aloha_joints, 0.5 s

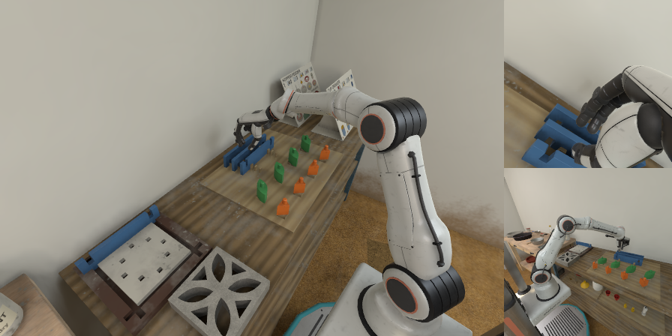R joints 25 31 81 35 41 -74, 787 -211 146, 18 3 -98, 97 14 18, 25, tips 21 43 176, 34 89 178, 9 90 178, -14 57 94, -30 55 85. Torso joints 418. Base. Camera 165 440 736, 52 -58 -63, -74 -67 1
[0.437, 0.534, 1.411, 0.605, 0.709, -1.286, 0.18, 0.021, 0.043, 0.176, 0.034, 0.089, 0.178, 0.009, 0.090, 0.178, -0.014, 0.057, 0.094, -0.030, 0.055, 0.085, 0.418, 0.000, 0.000, 0.000]

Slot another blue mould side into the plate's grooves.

[0.560, 0.679, 1.278, 0.659, 0.789, -1.463, 0.18, 0.021, 0.043, 0.176, 0.034, 0.089, 0.178, 0.009, 0.090, 0.178, -0.014, 0.058, 0.093, -0.030, 0.056, 0.084, 0.418, 0.000, 0.000, 0.000]
